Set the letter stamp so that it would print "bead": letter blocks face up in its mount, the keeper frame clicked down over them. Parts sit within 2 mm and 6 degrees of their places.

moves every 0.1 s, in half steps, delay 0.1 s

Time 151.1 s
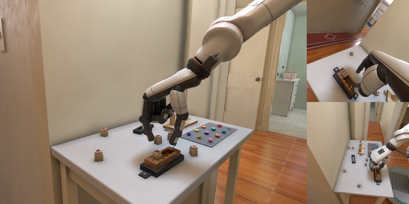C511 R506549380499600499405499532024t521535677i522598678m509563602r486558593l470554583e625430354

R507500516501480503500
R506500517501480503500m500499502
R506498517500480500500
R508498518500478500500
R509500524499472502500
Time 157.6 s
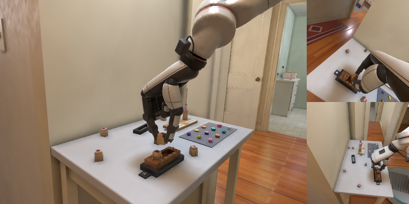C511 R507546375508599493422511562006t521548677i522587678m510563592r486560582l469559574e622430352

hold
hold
hold
R503506499500502500500
R505516499
R505520499
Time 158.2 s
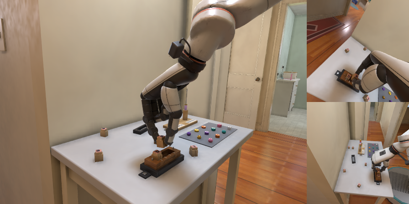C511 R507547373509599493426511566006t521548677i522587678m510563592r486560582l469559574e620431352

R503518499
R500514500
R501508498
R501504498
hold
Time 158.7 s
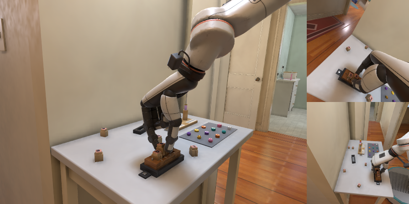C511 R507552373509599493426511566006t521548677i522587678m510563592r486560582l469559574e618432352

R502502501
R502502501
R501502503
R501502503502500501500
R502502501504500505500
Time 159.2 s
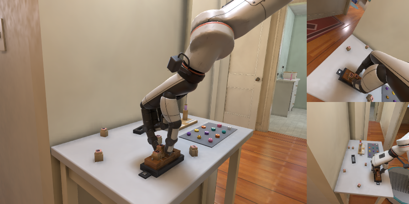C511 R507553373509599493426511566006t521548677i522587678m510563592r486560582l469559574e617432352

R504504498507500508500
R506502497508500509500
R506500497507500508500
R504498498505500507500
R502500497504500505500
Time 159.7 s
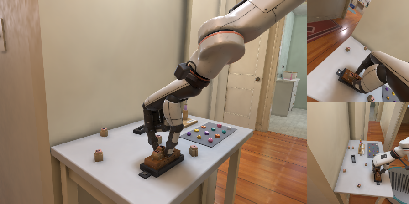C511 R507554373502600498425503566006t521548677i522587678m510563592r486560582l469559574e619431351

R504500498504500505500
R505500499506500506500
hold
hold
hold
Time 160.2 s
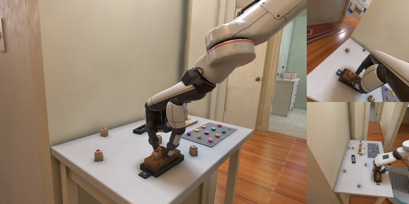C511 R507554372498600502425497566006t521548677i522587678m510563592r486560582l469559574e621431350

R503502502496500507500t501505499i500495499
R504504500496498511500t500502500i500498500
R504500500497498510500t500499500i500501500
R504500500498500503500t500498500i500501500
R502496501t500497500i500502500
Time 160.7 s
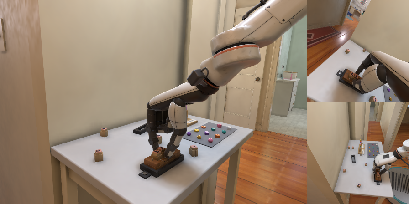C511 R507554372492600500425494566007t521548677i522588679m510563592r486560582l469559574e622430350

R502490501t500497500i500502500
R499476502500502500500t500493500i499505500m500500502r500499502l500499502
R495462509499504502500t500491500i499508500m499501505r500500504l501498505
R481452521499512502500m499501506r500500505l500499505
R467450536496524502500m499502506r500500505l500501504
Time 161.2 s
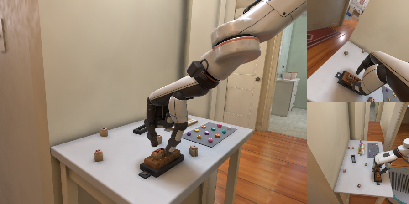C511 R506549374491600499427494568020t521538677i521595678m509564596r486560585l469557577e625430350

R449460552495536504500m500497506r500500504l500500504
R437474565496548507500m500498506
R430488573498554508500m500498505r500500503
R429494574497556510500l501499502
R430498573498556511500r500499502
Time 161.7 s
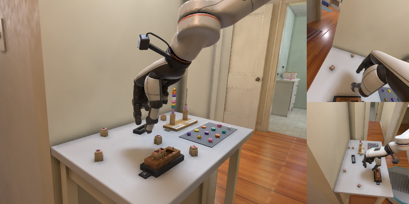C511 R489541389486599499460495592022t521536677i521598679m509561604r486559590l469557582e607437353

R431500571501554510500r500499502
R432502569503554511500l500499501
R434502566504550509500r500499501
R440508560504546509500r500499501
R448518551504538509500l501500500
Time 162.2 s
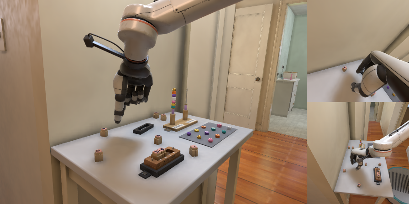C511 R471541407479598506505495600022t521536677i521598679m509561605r486558593l469555584e586451357

R452524546505534507500
R462538538503528506500
R474550529504522505500
R484548519504514505500
R491536508502506504500
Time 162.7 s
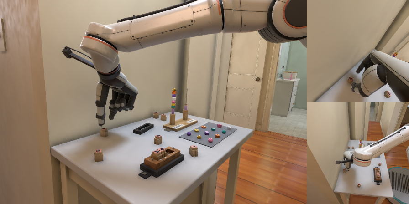C511 R459550419477596514536495593022t521536677i521598679m509561605r486557593l470555584e568477361

R498514503
R502504501
hold
R503496499500500500500
hold
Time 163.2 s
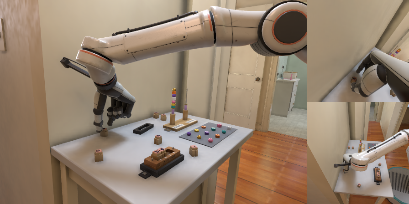C511 R457555420477596515538495592022t521536677i521598679m509561605r486557593l470555584e566482362

hold
R503512499500502500500t500503500i500495499
R504526498500504500500t500505500i500493499
R504528498t500505500
R503518499t500505500i500496500
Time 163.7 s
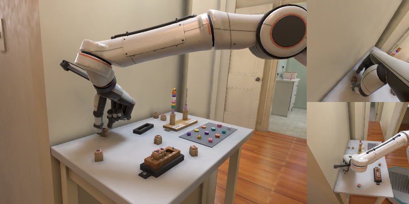C511 R458558420477596516540495592018t521538677i522594678m509561605r486557593l470555584e565484362

R503510499t500504500i500496500
Rt500504500i500496500
R504500500t500504500i500496500
Rt500505500i500496500
Rt500505500i500496500
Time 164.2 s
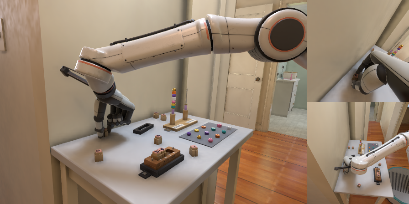C511 R457561419477596516540495592009t521545677i522588678m509561605r486557593l470555584e565485362

Rt500505500i501495500
Rt500505500i501495500
Rt500502499i500498499
Rt500506498i500495498m500500498r500500498l500500498
Rt500507498m500500495r500500496l501500496
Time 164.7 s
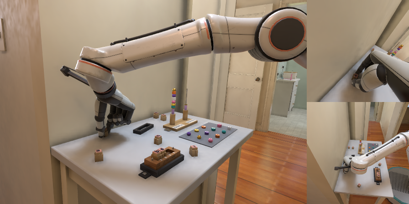C511 R458561420477596516540495592003t522548677i523584679m509562605r486557593l470555584e565485362

R503500499i501495499r500500496
Rt500507498m500500495r500500496l501501496
R503498499m500500496r500500496l501501496
R505484499502494501500i501494498m500500496r500500496
R509468496502486501500t500505498i500495498m500500496r499501496l500501497
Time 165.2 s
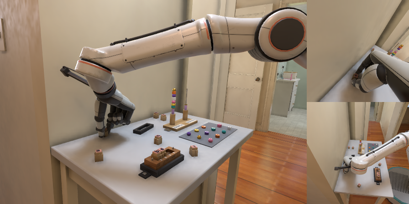C511 R458561419477596516540495592003t522549677i523584678m509562598r486557588l470556579e565485362

R517462491499476502500t500505499i500496499m500500496
R524472486498466499500t500506499i500495499m500501497r499502498
R531480483500456500500r500502498l500501499
R533486480499450502500t501507498i501494498m500501498
R534490478499444502500r500501498l500501499
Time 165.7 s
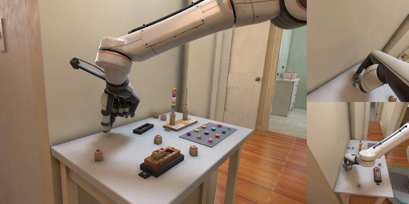C511 R462555417474596510514494599003t521549677i522584678m509563593r486559583l470558576e576464361

R533492480498442499500
R532494481498444499500
R530494480497444501500
R527496481497448501500
R525498485497450501500
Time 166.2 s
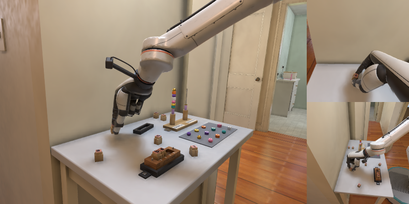C511 R469554410473596495462494592003t522549677i522584678m509564592r486560582l469559575e593447363

R521498487497458501500
R517494491499470502500
R513496494499478502500
R510498494497480501500
R510498494498482499500
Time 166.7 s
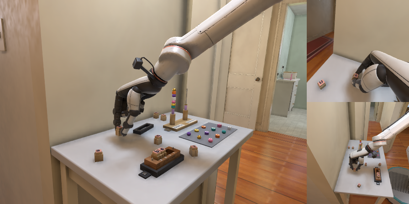C511 R474553406477596486432494573003t522549677i522584678m509564592r486560582l469559575e600442365

R511498493500482500500
R511498493499482502500t501505499i500495499
R510498494497482501500t501506499
R508496493498480499500i501494498
R509496492500480500500t501506498
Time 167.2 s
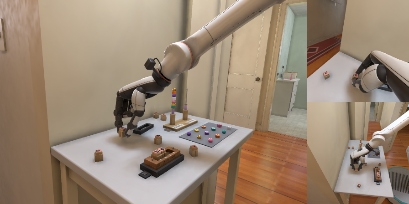C511 R477554404480596482421495561003t522549677i522584678m509564592r486560582l469559575e602441367

R511496493499482502500
R511496493497482501500
R509496492499478502500
R514498487500468500500
R520498486498462499500
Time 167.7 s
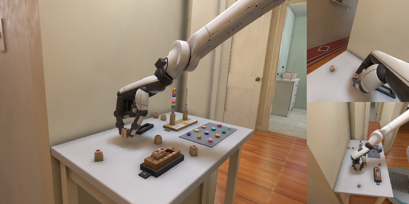C511 R480554402484596479411495544003t522549676i523584678m509564592r486560582l469559575e603441369

R521496484497456501500
R525498480497448501500
R526500478497446501500
R528502479498446499500
R526504478498448499500
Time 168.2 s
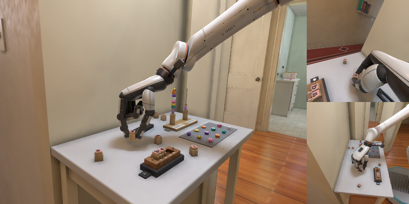C511 R486554397494597474400495503003t522549676i523584678m509564592r486560582l469559575e601444374

R524508482498452499500
R520514486497464498500
R515518490497476498500
R510516494498486499500
hold
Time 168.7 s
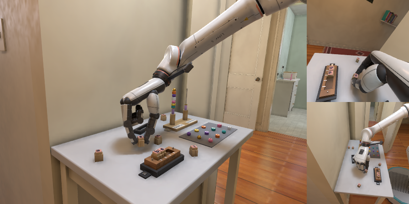C511 R491557393504597474406495465003t522549676i523584678m509564592r486560582l469559575e596449379

Rt501506499i500495499
Rt501504499i500497499m500499501r500500501l501499501
Rm500499502r500500502l501499502
R503506499m500499503r500499503
R503518499m500500503l501499502
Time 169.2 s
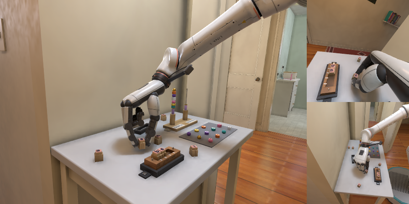C511 R491558392505596474407495463003t522549677i522584678m509563593r486560583l469558575e595450380

R503520499
R503512499
hold
hold
Rt500503499
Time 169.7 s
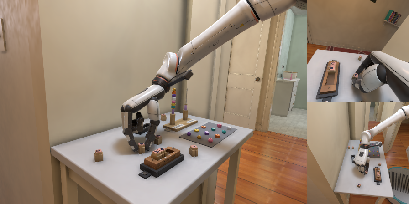C511 R492562392506596474407495463003t522549677i522585678m509563596r486559585l470557577e594451381

R502500501t500501500i500499500
Rt500499500i500501500
R503500499502498501500t500499500
R503496499t500498500i500502500
R503492499t499497500i499502500
R503478499502502501500t499494500i499505500m500500501r500500501l500500501
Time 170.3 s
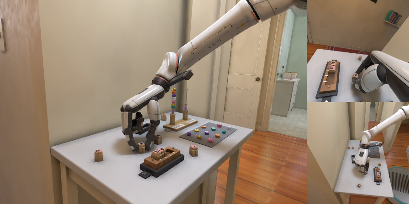C511 R491561392505597475408495462006t523547677i522587678m509563596r486559585l470557577e594451380

R504466498506508501500t499489500i499511500m500499504r500500503l500499502
R506466494517516503500i500509500m500498505l500499505
R507474492524526502500i500506500m499498505r500500503l501499505
R507480492522538501500m499500503r500500503l501499503
R504486493521546500500m500500503r499500503l500500502
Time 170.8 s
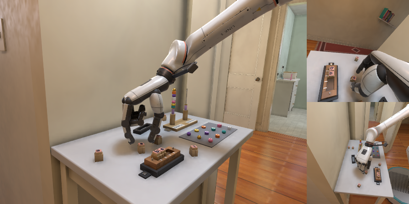C511 R492555392501599486403498477021t521536677i522597678m509561602r486559589l470556582e601444374

R505490496516542500500m500501503r499500503l500500502
R504492498510536499500
R504494498508532498500r500499502
R502496497507528500500
R502494497505526499500r500499501
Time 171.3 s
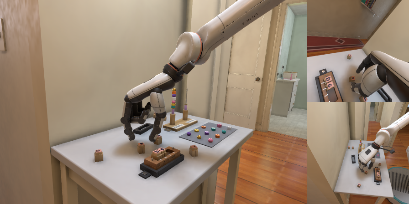C511 R492553392498600496401499513022t521536677i522598678m509562605r486558593l469555585e609437364

R503496499504524498500
R503496499505524499500
R503496499505524499500
R503494499503524499500
R503496499503526499500
